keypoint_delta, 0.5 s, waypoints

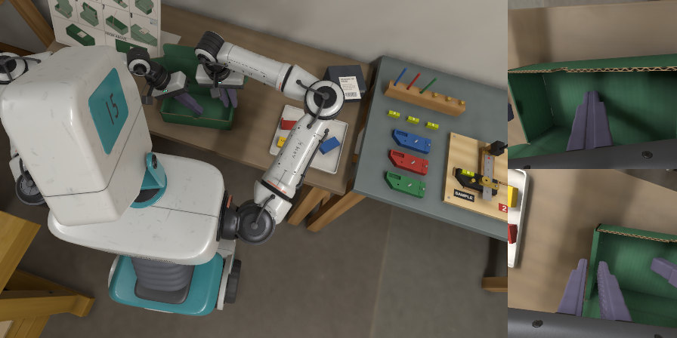R -35 837 555, 16 98 7, -98 15 14, 17. L -147 912 572, 54 84 -5, -83 54 10, 0. Base. Camera 929, 4 93 36, 100 -5 0

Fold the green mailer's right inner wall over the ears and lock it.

R497518501489502502521497497 L500511500496502498497502498 B500500500
